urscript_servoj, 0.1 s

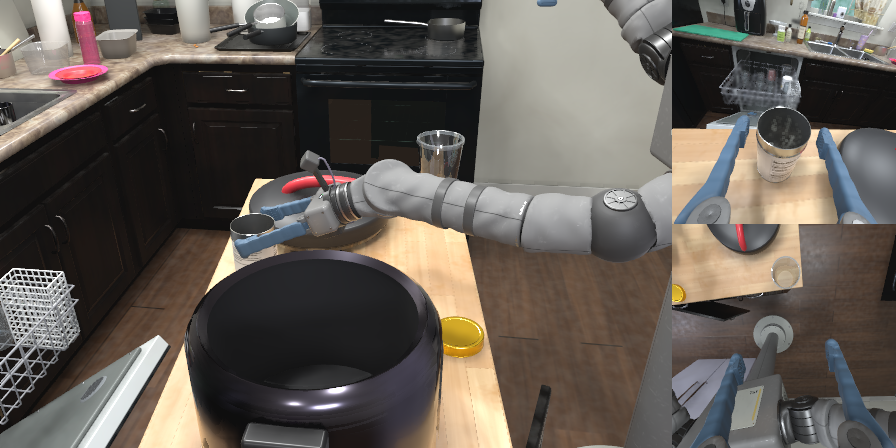R joints 148 48 -99 104 -103 148 -172, 340 -240 1340, 0 0 -100, -10 -100 0, 124. L joints 75 13 -76 52 -154 34 34, 892 42 1013, 87 -29 -40, -31 -95 0, 105. Camera 803 997 1543, -4 -88 -48, -100 7 -3
servoj([2.5886, 0.8461, -1.7347, 1.8207, -1.7921, 2.5851, -3.0032]) # right
rq_move(0) # right
servoj([1.3094, 0.2229, -1.3302, 0.9061, -2.6940, 0.5928, 0.5856]) # left
rq_move(39) # left

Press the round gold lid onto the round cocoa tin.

servoj([1.3213, 0.2293, -1.3423, 0.9109, -2.6568, 0.5995, 0.5560]) # left
